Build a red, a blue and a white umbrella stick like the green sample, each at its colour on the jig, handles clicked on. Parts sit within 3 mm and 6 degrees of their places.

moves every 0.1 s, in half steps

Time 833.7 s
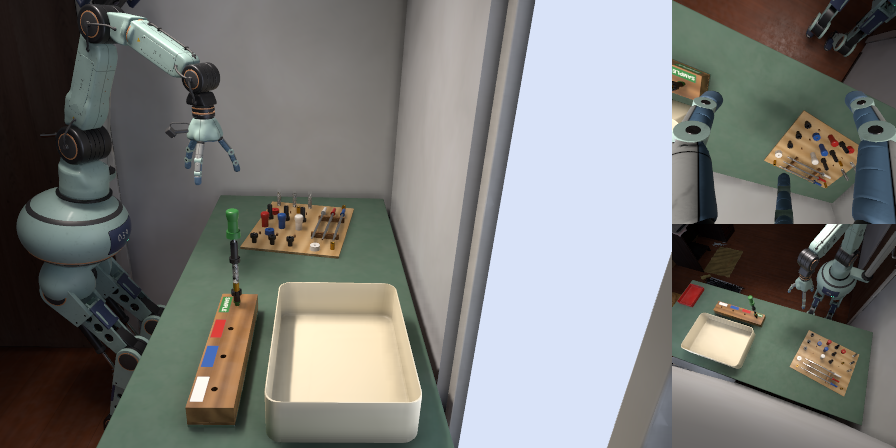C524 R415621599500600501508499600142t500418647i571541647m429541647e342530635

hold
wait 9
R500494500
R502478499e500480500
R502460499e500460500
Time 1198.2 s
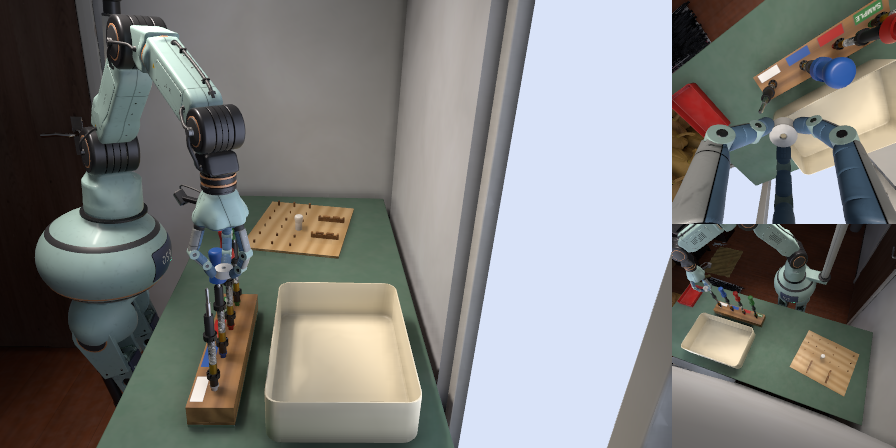C524 R454618455500600501585500553027t500479646i518510646m481511646e404530521

R480504461
R490504480
Rt500506498m507496497
hold
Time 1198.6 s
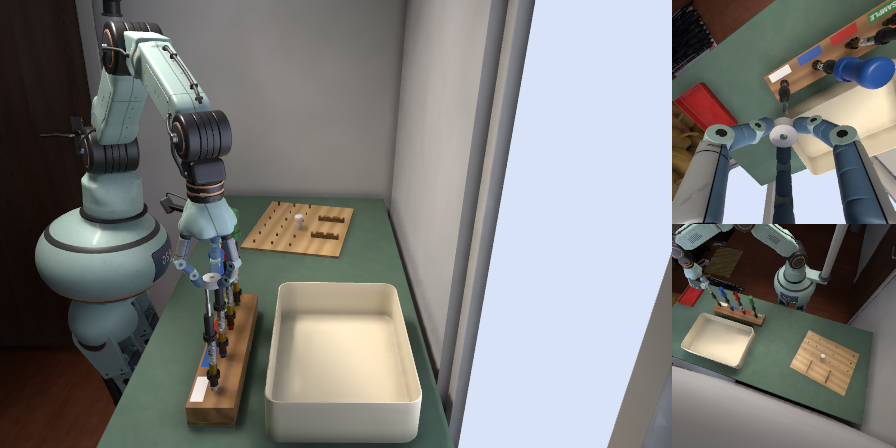C524 R451618449500600501585500553027t500479646i518510646m480511646e403532518

hold
R495502504
R490506508
R487510510
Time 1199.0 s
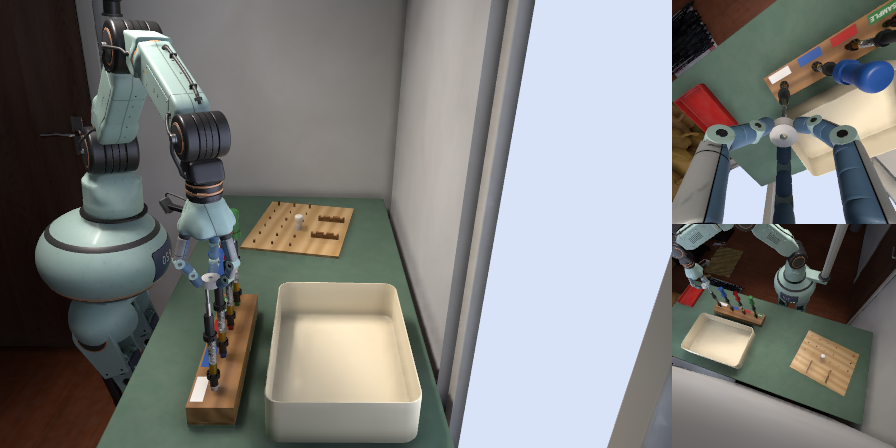C524 R450619450500600500585500553027t500479646i518510646m481511646e402531518

R485512510
R490520508
R497526503
R500524500
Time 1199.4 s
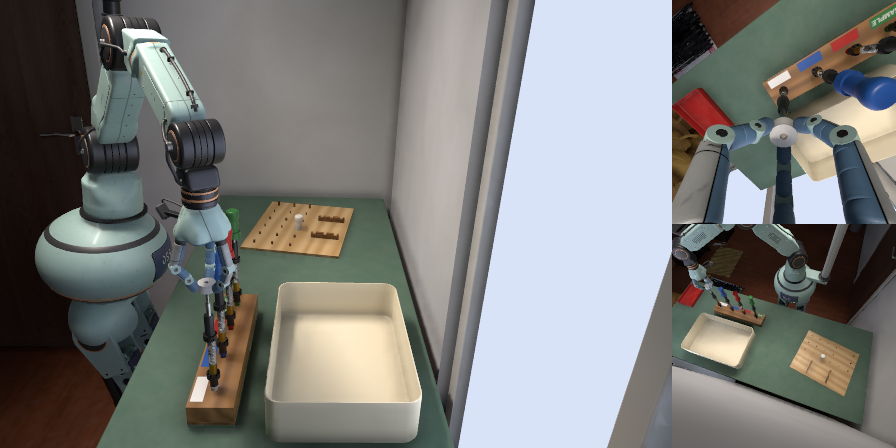C524 R448622452500600500585500553027t500479646i518510646m481511646e402531519

R502522499
R500524500
R500526500
R500526500
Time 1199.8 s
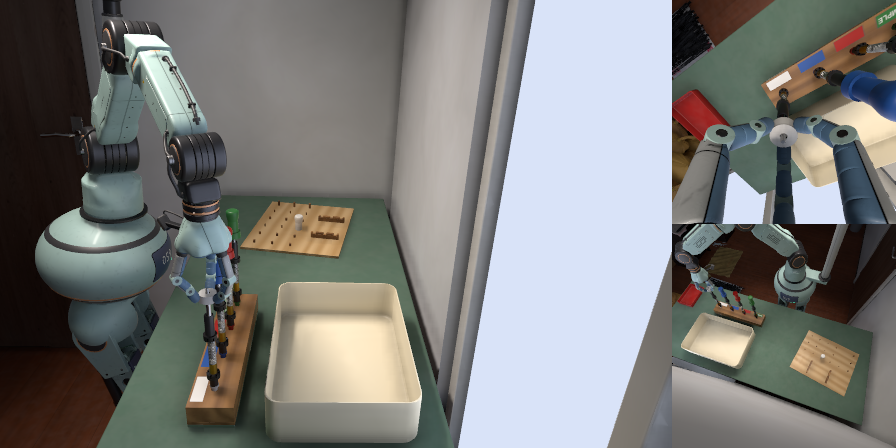C524 R448629452500600500585500553027t500479646i518510646m481511646e403532518

R500526500
R500516500
hold
hold
Rt500504498i495497498m505496498
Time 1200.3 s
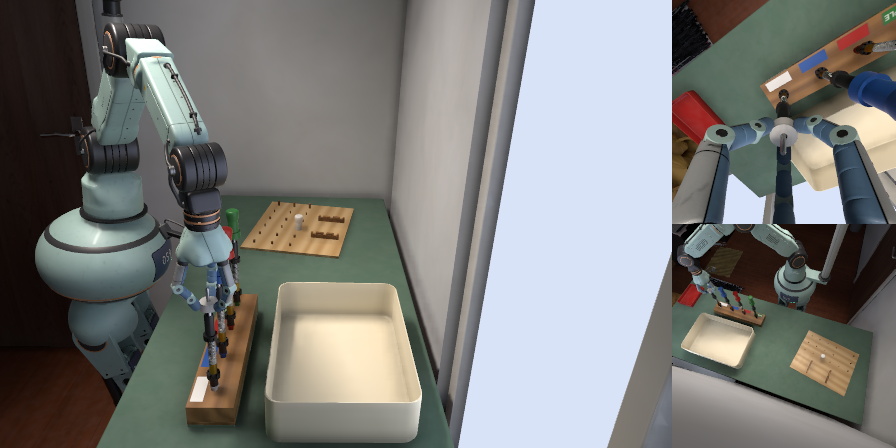C524 R448632452500600500585500553027t500479646i518510646m481511646e403533517

Rt500502499i498499499m502499499
Rt500499500i501501500m499501500
Rt500497500i503502500m497502500
Rt500495500i504502500m496502500
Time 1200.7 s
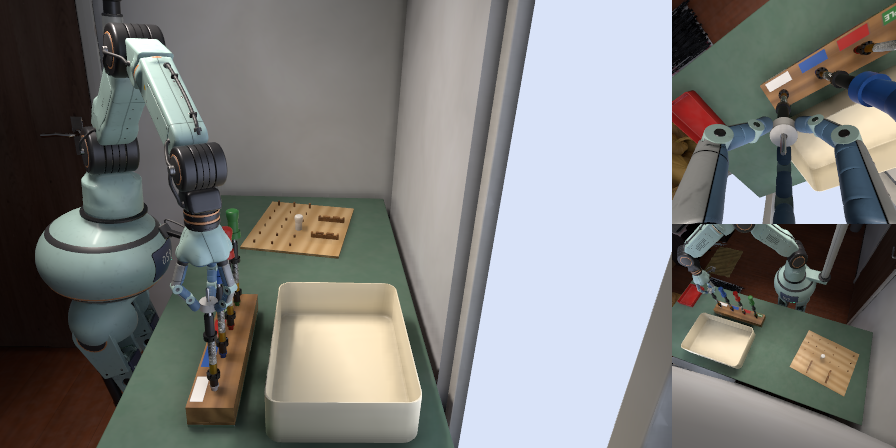C524 R448632452500600500585500553032t500476646i520511647m479512646e403533517

Rt500494500i506503500m495503500
Ri504503500m497502500
hold
R500498500
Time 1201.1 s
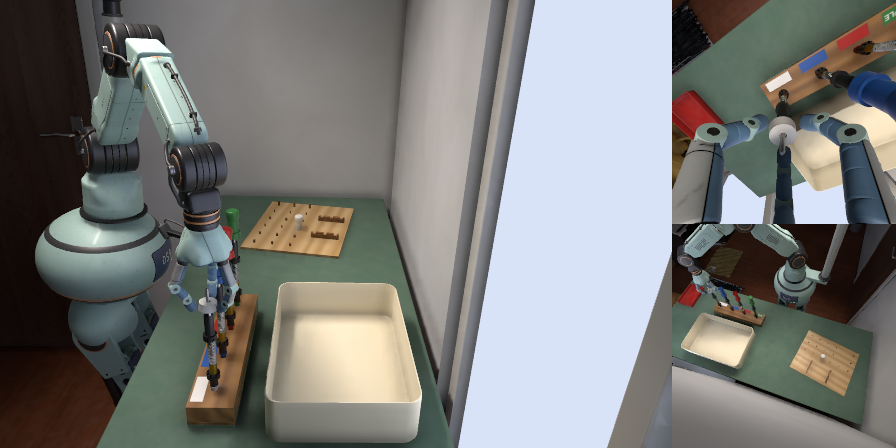C524 R448632452500600500585500553042t500471646i525514647m475515646e403533517

R500484500
R501464502
R504442509
R507430523
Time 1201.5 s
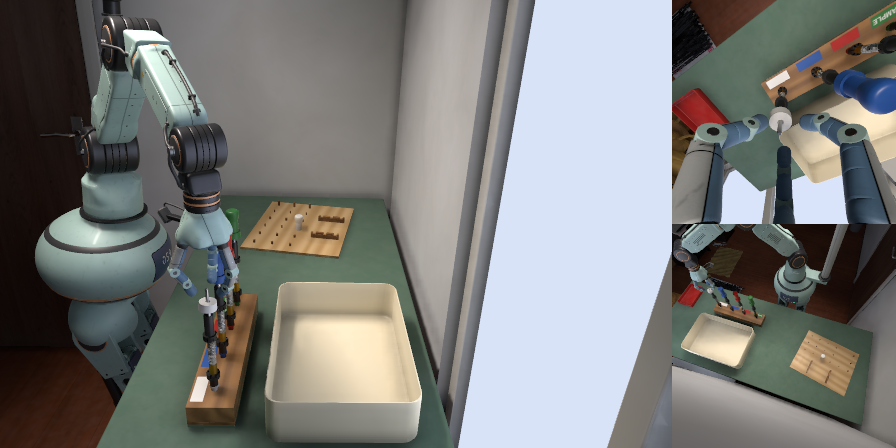C524 R449622453500600500585500553042t500471646i525515647m475515646e402531519

R517434552
R524442576500500500500
R530452591
R532460595500500500500
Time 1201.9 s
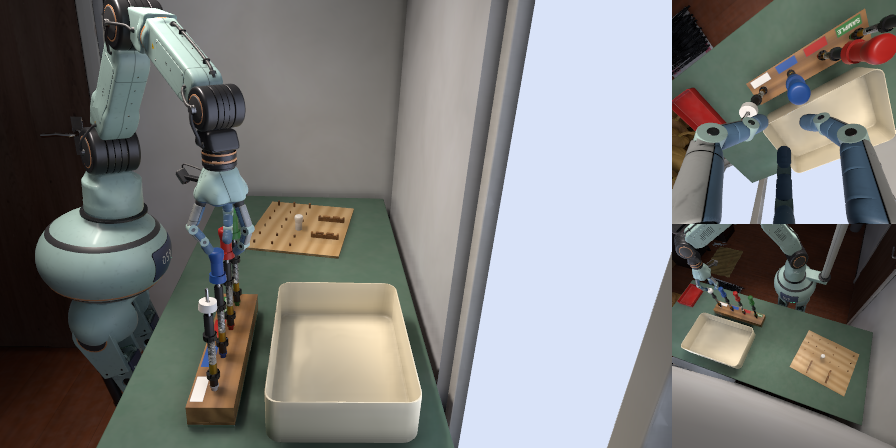C524 R453611468500600499585500553042t500471646i525515647m475515646e400522531

R528470596
R527480599
R524492602502500499500
R523502605
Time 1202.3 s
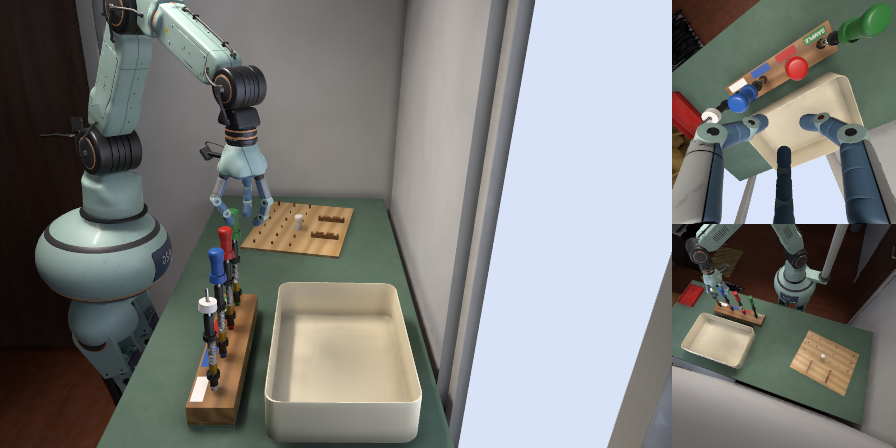C524 R460607493500600499585500553042t500471646i525515647m475515646e397516544

R520510604
R520516604
R520516602
R520518604
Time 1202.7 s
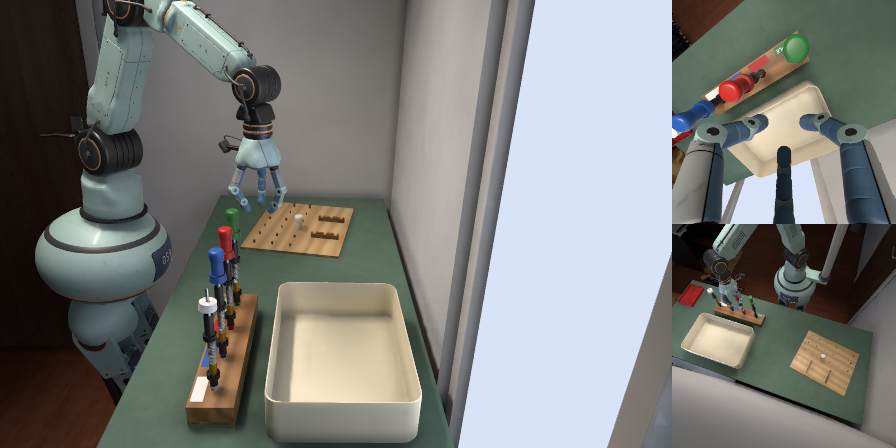C524 R464610516500600499585500553042t500471646i525515647m475515646e394512554

R520518604
R518518603
R518522603
R516524604
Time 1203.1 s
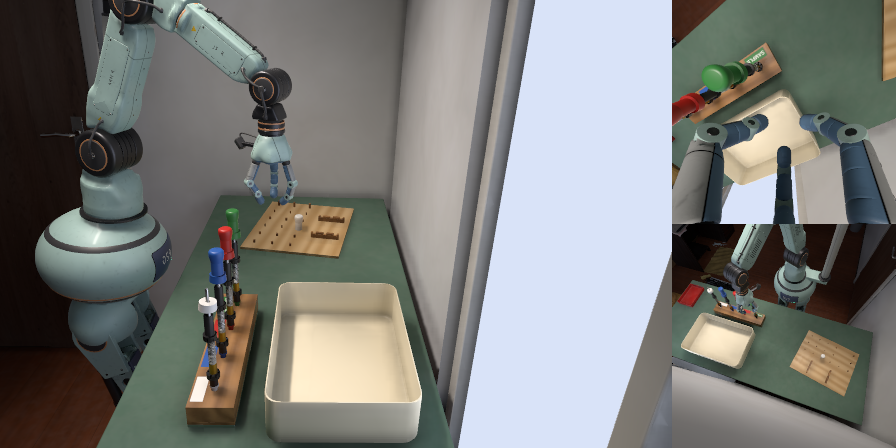C524 R468615539500600499585501552042t500471646i525515647m475515646e394511561

R515526602
R515530602
R513532601
R511534601
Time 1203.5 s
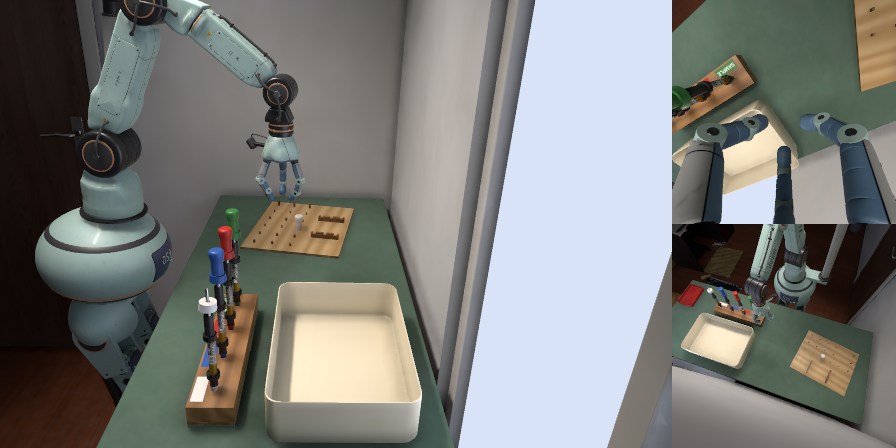C524 R470621562500600499585501552042t500471646i525515647m475515646e397512566

R510538600
R510540600
R507542598
R507544597
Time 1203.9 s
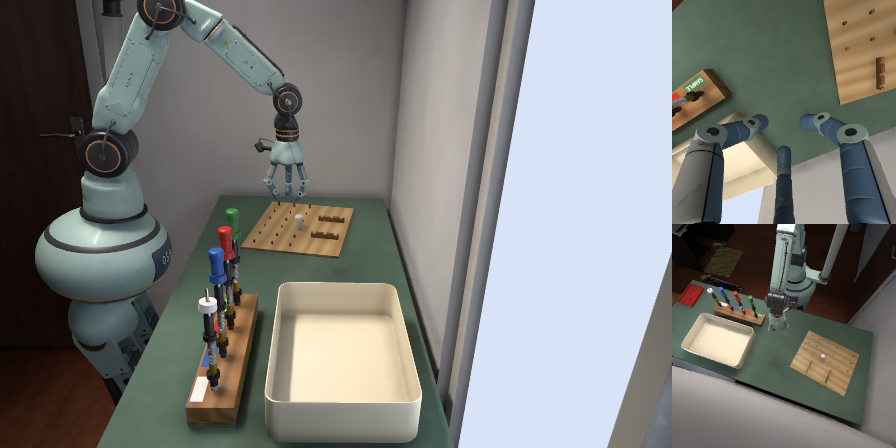C524 R472630584500600499585501552042t500471646i525515647m475515646e403515573

R506546595
R504548595
R504550595
R504550595
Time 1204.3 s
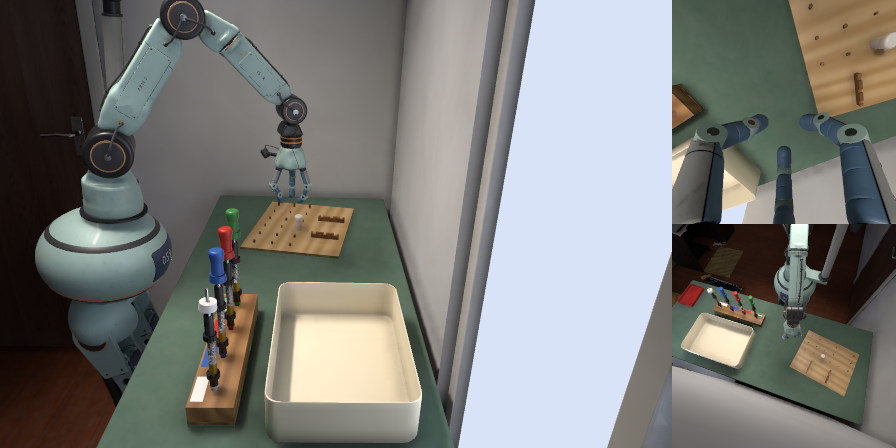C524 R472641605500600499585501552042t500471646i525515647m475515646e410520582

R502552596
R501552594
R503552594
R503550594
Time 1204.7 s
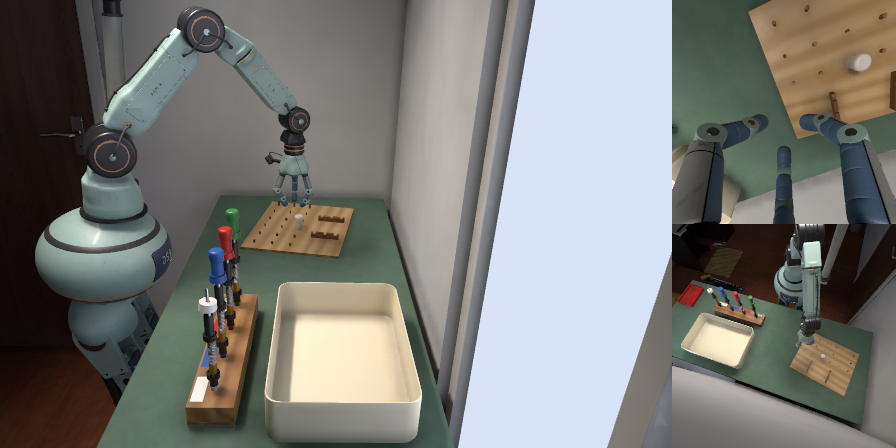C524 R473652626499600499585501552042t500471646i525515647m475515646e418528594

R503552594501500497500
R503552594
R503552594
R503552592
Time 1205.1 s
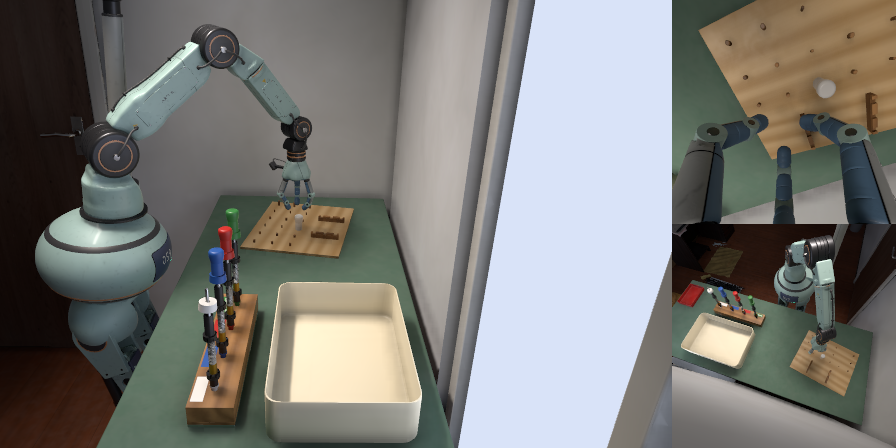C524 R473664647500600498585501552042t500471646i525515647m475515646e423539608

R501548584
R501542573
R501532556
R502522538
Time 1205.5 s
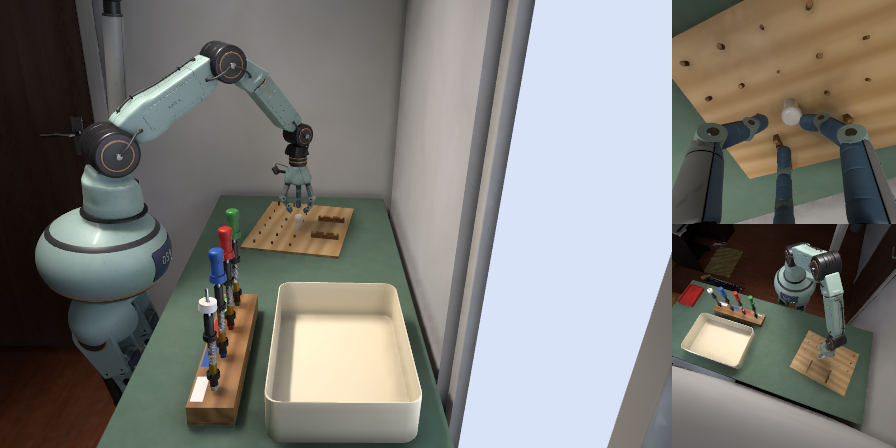C524 R473672662500600499585501552042t500471646i525515647m475515646e425550618

R502512521
hold
hold
hold
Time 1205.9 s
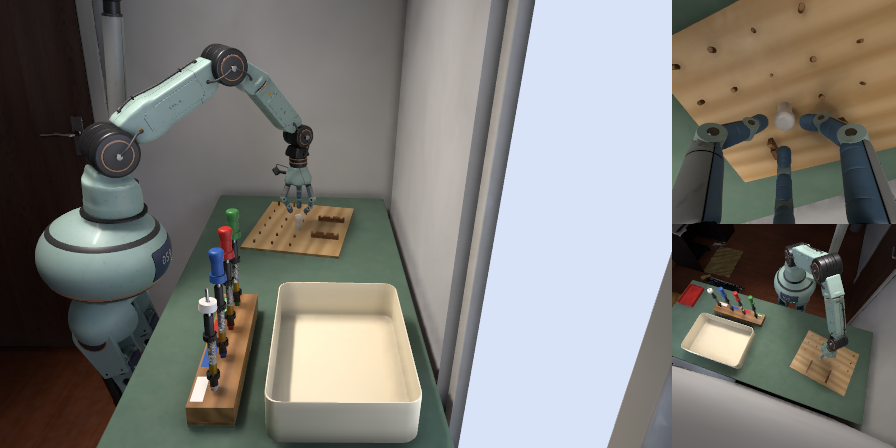C524 R473673663501600499585500552042t500471646i525515647m475515646e426552620

R499516498503500501500
R499532498
R500542500
R501544502
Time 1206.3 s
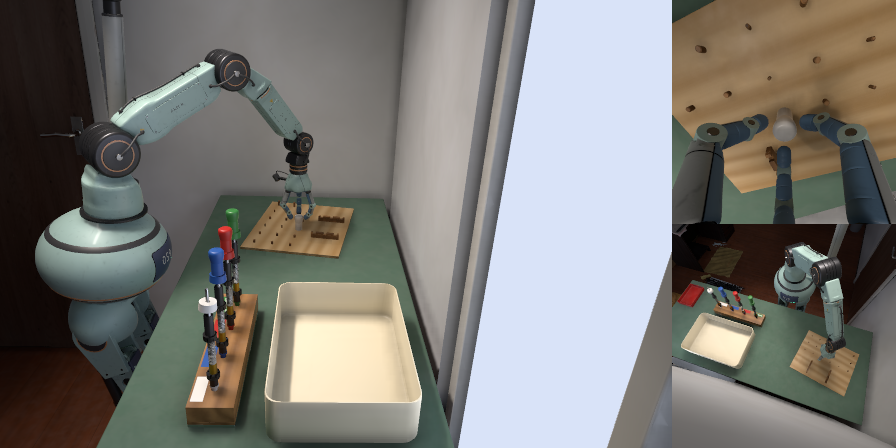C524 R473680663500600500585500552042t500471646i525515647m475515646e427556621

R500544500
R500534500
R500520500
hold
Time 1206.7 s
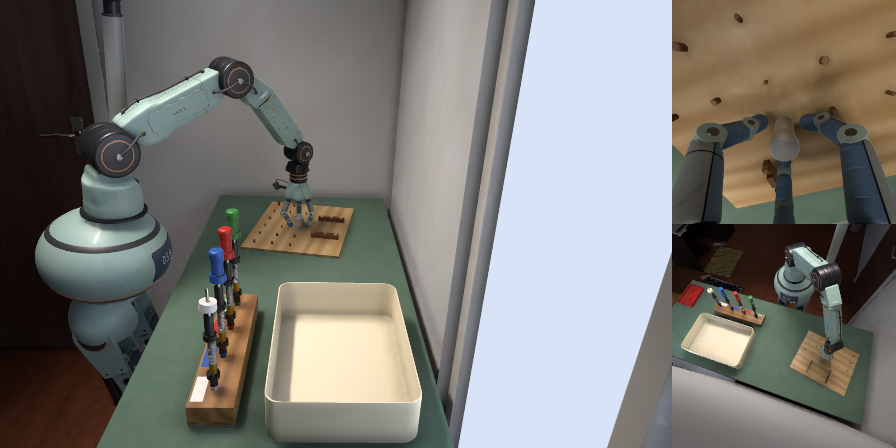C524 R473687663500600500585500552042t500471646i525515647m475515646e429561622

hold
hold
Rt500504500i496497500m504498500
hold
Rt500504500i496497500m504498500
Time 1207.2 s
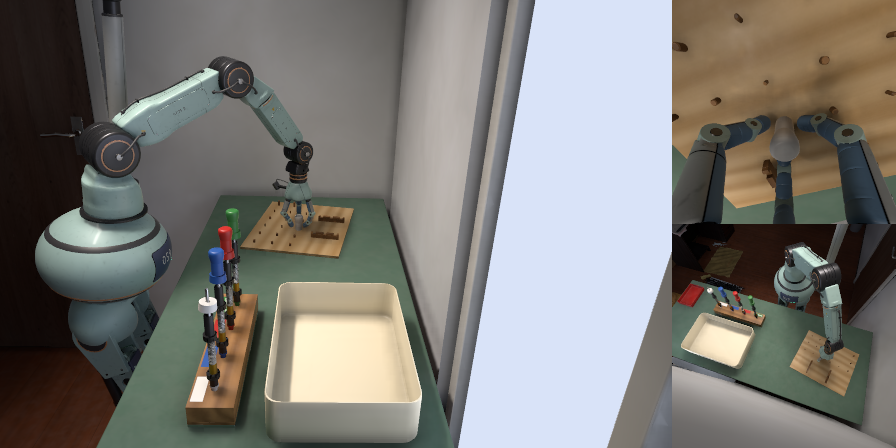C524 R473687663500600500585500552035t500474646i522512647m478513646e429561622

Rt500504500i495497500m504498500
Rt500504500m504498500
Rt500504500i495498500m504498500
Rt500504500i495498500m504497500
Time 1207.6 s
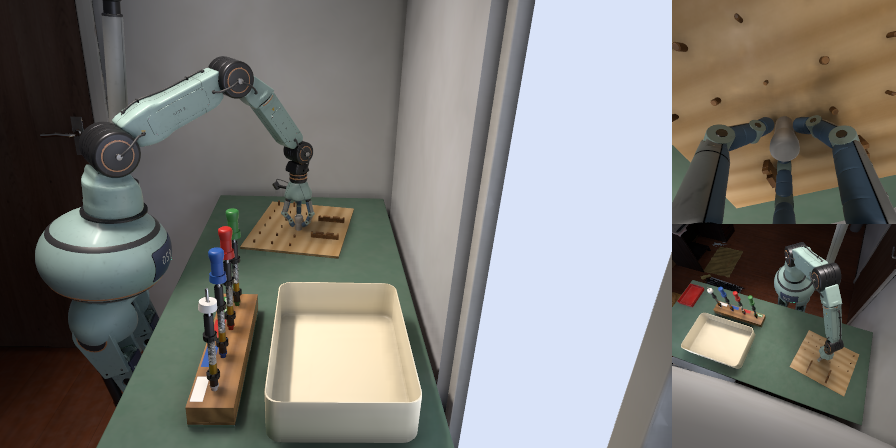C524 R473686663500600500585500552025t500479646i517510647m482511646e429561622

Rt500504500i495497500m504497500
Rt500504500i495497500m504497500
Rt500504500i499499499m500501500
Rt500504498i492496496m507496497
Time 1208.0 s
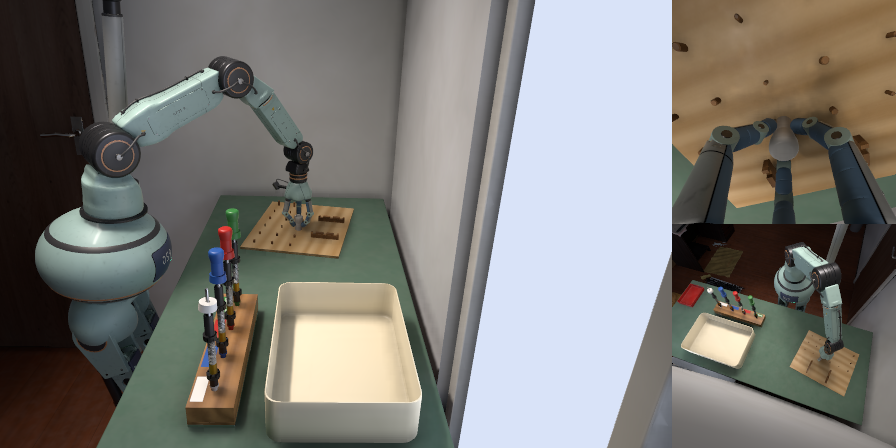C524 R473686663500600500585500552020t500482647i515509647m483510647e429561622

Rt500515493i479488487m520489488
Rt500523486i469482476m531482477
Rt500526484i467481473m533481473
Rt500525484
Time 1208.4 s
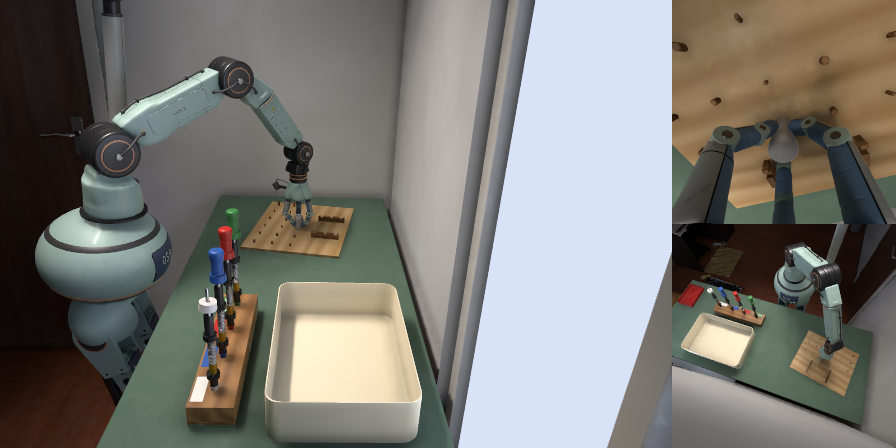C524 R473687663500600500585500552016t500484645i513506646m485509646e429561622

Ri468483474
Rt500524485i468484474
hold
hold
R499482498
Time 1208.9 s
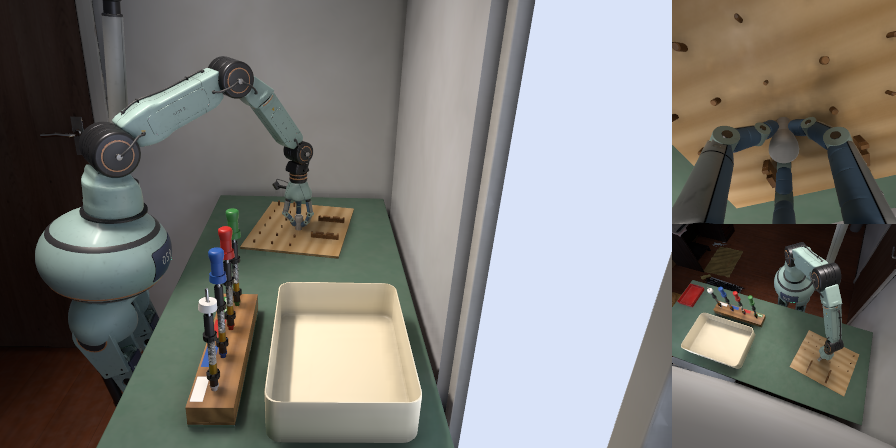C524 R473687663500600500585500552016t500485645i513507646m485509646e429561622

R499462498
R500438500
R501418497
R501408480i467485475
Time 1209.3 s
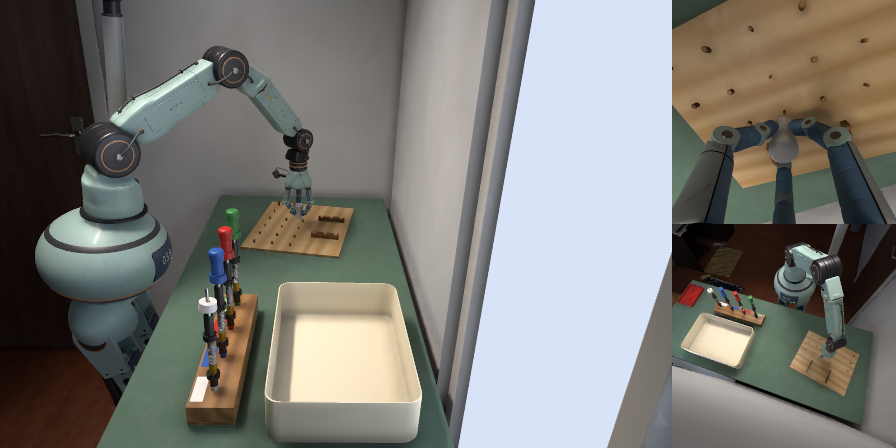C524 R473674663500600500585499552016t500485645i513507646m485509646e426552619

R502410456
R502426430
R501444411
R502456402
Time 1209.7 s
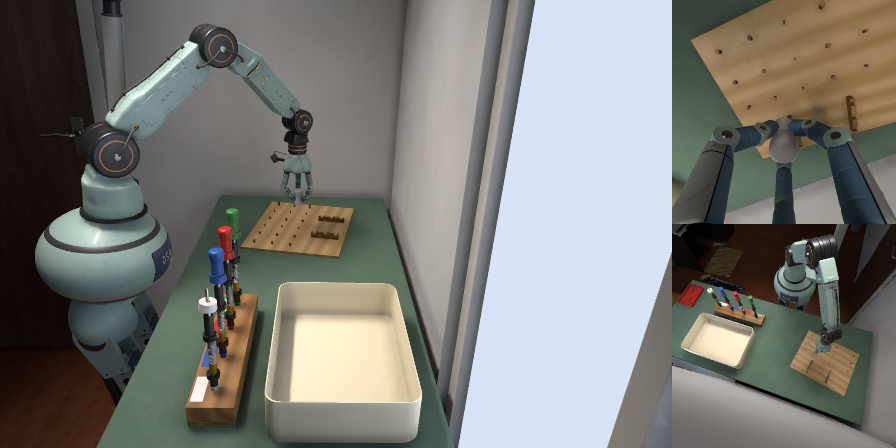C524 R473657649500600501585499552016t500485645i513507646m485509646e421538608

R502460398
R503460395
R502460398
R502460398
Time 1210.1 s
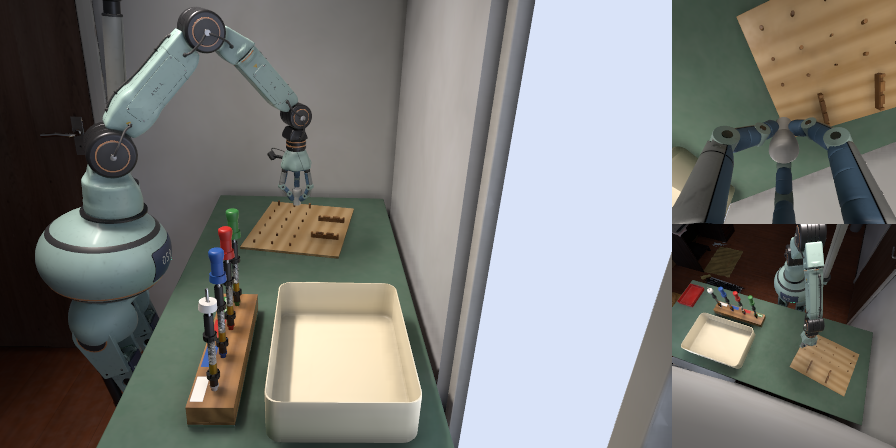C524 R474648626500600501585499552016t500485645i513507646m485509646e417527594

R502462398
R503462400
R503460400
R504460397
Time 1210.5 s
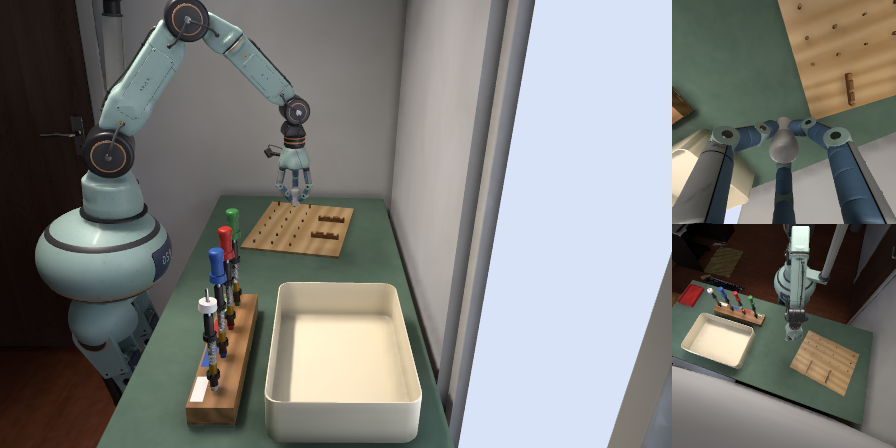C524 R475641606500600501585499552016t500485645i513507646m485509646e411521582

R502460398
R501460396
R502462398t500523486i467486475
R504462397
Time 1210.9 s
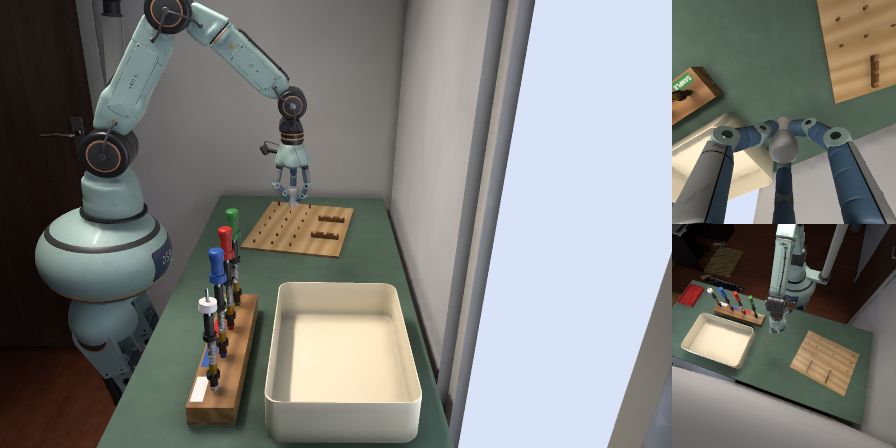C524 R475632583500600501585499553016t500485645i513507646m485509646e405516573

R503462400
R501464396
R499466397
R499470397
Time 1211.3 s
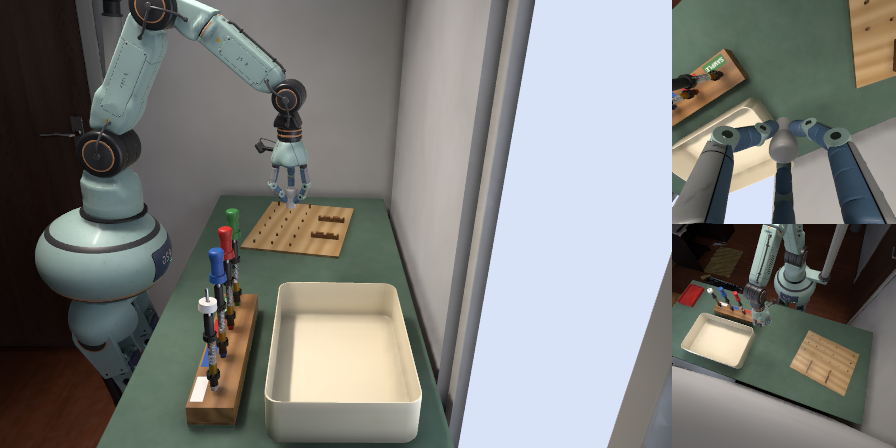C524 R476623558501600501585499553016t500485645i512508646m485509646e402514565

R498472393
R496476394
R493478393
R493480391
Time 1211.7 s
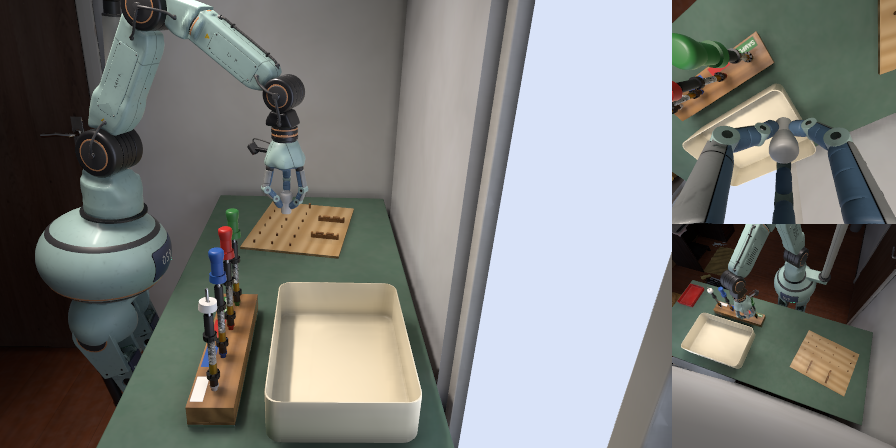C524 R475617534501600501585499553016t500485645i512508646m485509646e401515558

R491482393
R489486392
R487490393
R483492393
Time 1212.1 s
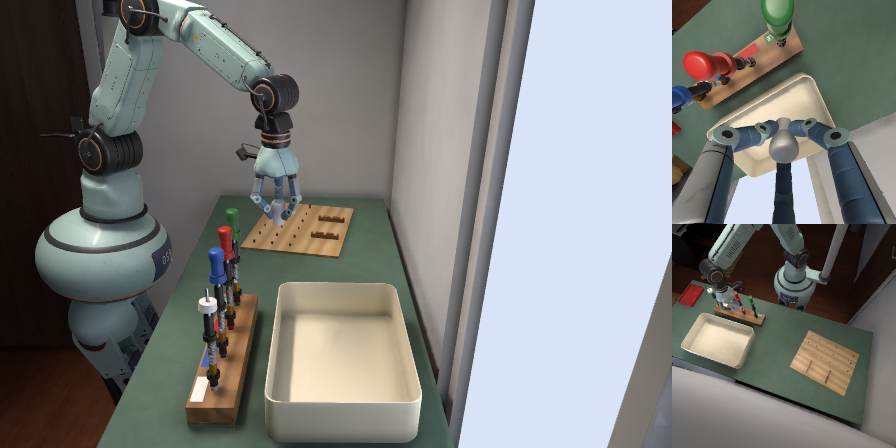C524 R472613510501600501585499553016t500485645i512508646m485509646e403517549

R476494393498500501500
R473496395
R471500395498500501500
R467504397
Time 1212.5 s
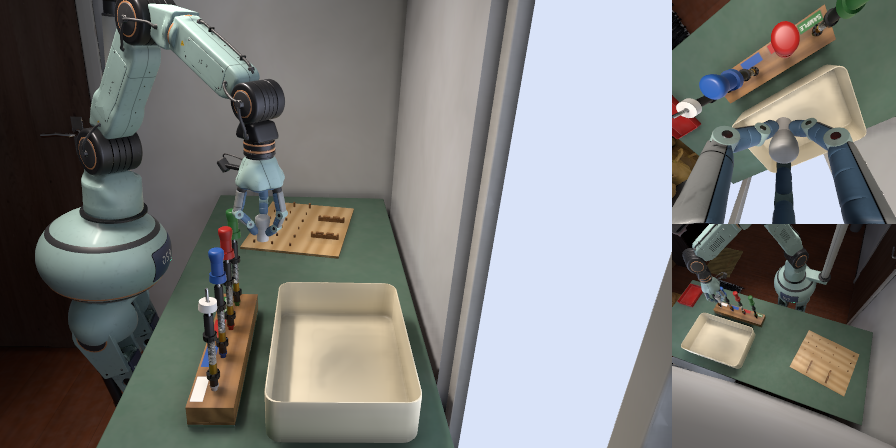C524 R468613490500600501585499553016t500485645i512508646m485509646e404521539

R461506397
R458508401
R458510401
R459510409
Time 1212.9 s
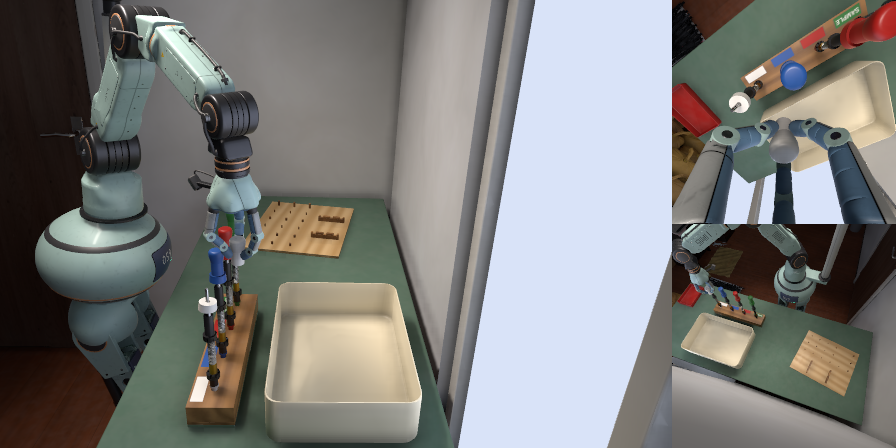C524 R458614464500600501585499553016t500485645i512508646m485509646e404527527

R463510420
R471506438
R482504460
R492502480
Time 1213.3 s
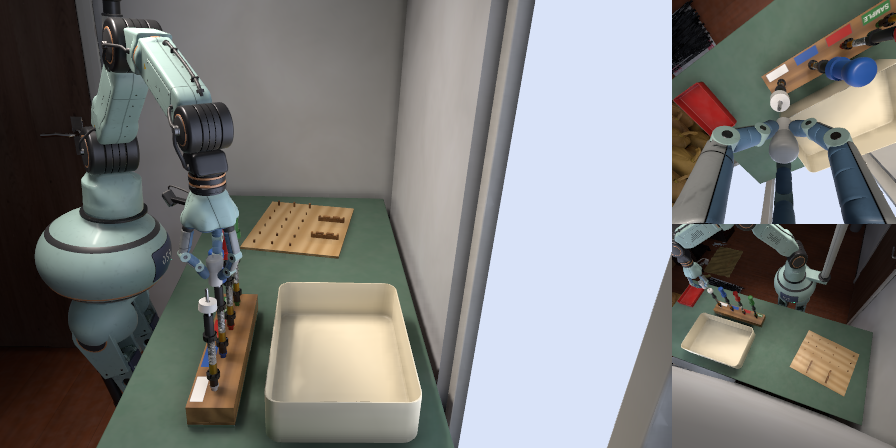C524 R452616451500600501585499553016t500485645i512508646m485509646e403532518

Rt499522486i467486475m534482473
hold
hold
hold
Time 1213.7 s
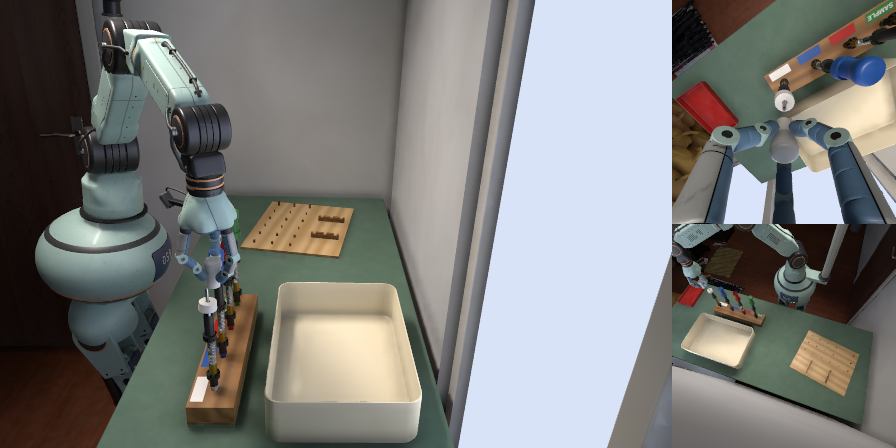C524 R451616449500600500585499553016t500485645i512508646m485509646e403532518

hold
R496502501
R491504506499500498500
R490504506
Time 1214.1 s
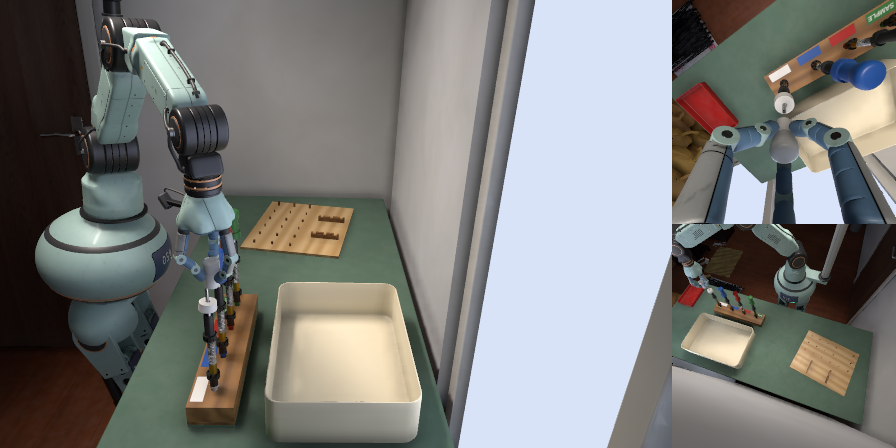C524 R451616450501600500585499553016t500485645i512508646m485509646e402531519

R490504506499500498500
R491506506501500497500
R491504506501500497500
R491504504499500498500
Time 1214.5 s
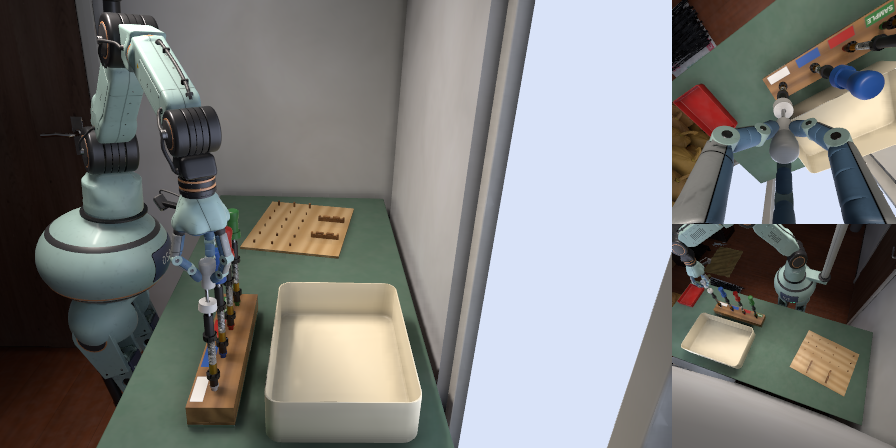C524 R448617451503600500585497553016t500485645i512508646m485509646e400529520

R491504504499500498500t499521487m534481472
R495508504
R498510501
R500512500
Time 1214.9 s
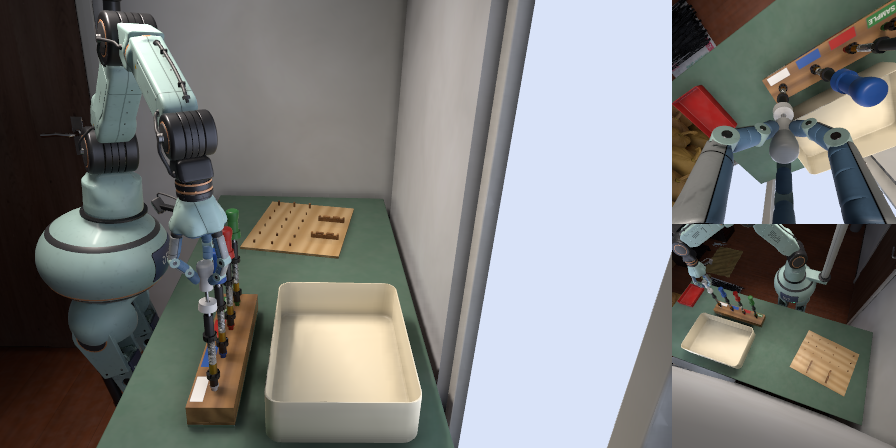C524 R447619452504600500585497553016t500485645i512508646m485509646e400528520

R500512500
R500510500
R500510500
R500512500
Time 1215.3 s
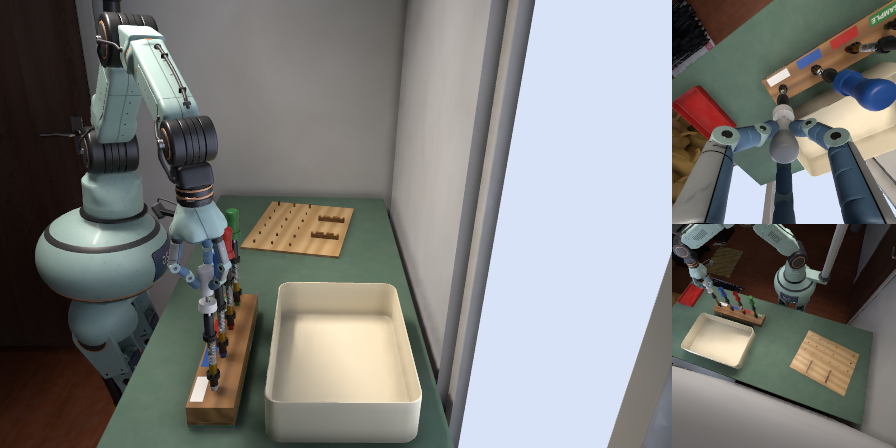C524 R447622452503600500585497553016t500485645i512508646m485509646e400529520

R500512500
R500510500
R500510500
R500510500
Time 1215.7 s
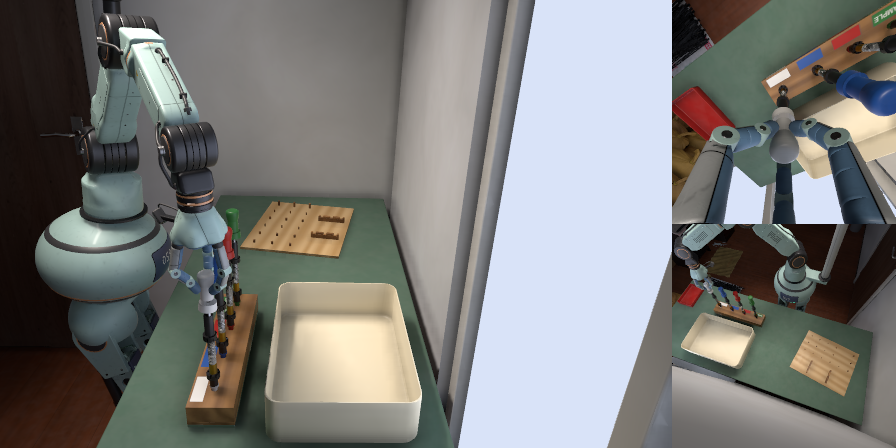C524 R447624452504600500585497553016t500485645i512508646m485509646e401530519

R500512500t499521488i467486476
R500512500
R500510500
R500512500
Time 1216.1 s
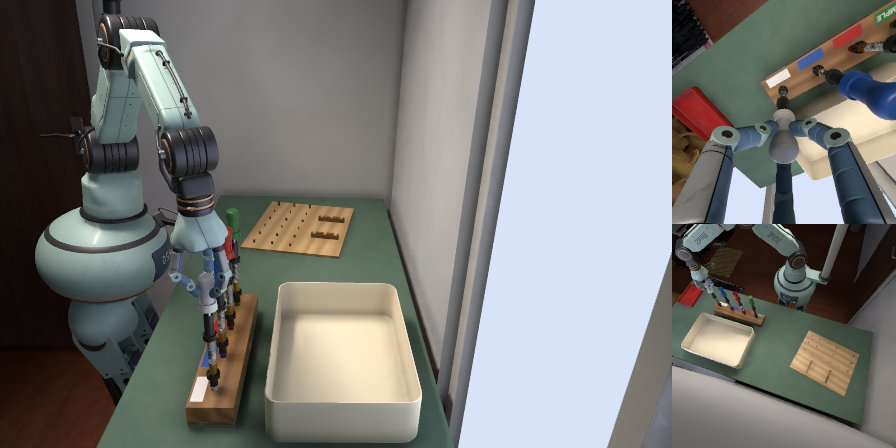C524 R447626452504600500585497553016t500485645i512508646m485509646e401530519

R500514500
hold
R500510500
R502506499
R502502499
R500498500
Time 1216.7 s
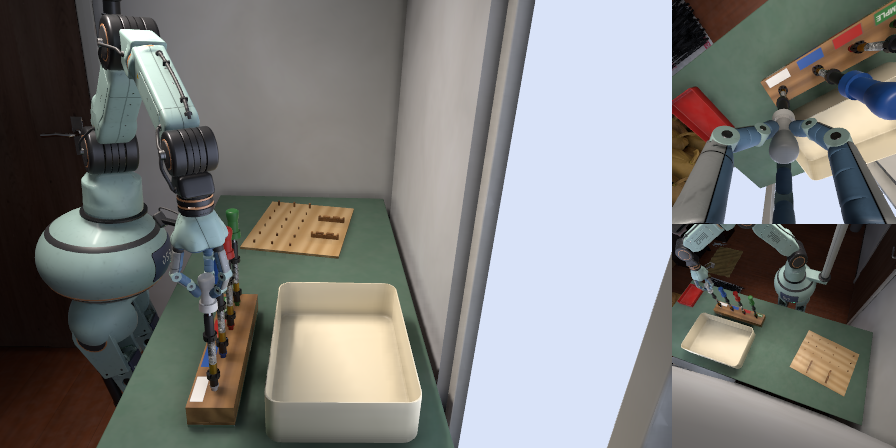C524 R448626452504600500585497553016t500485645i512508646m485509646e401530519

R500492500
R500488500t499521488m535482471
hold
hold
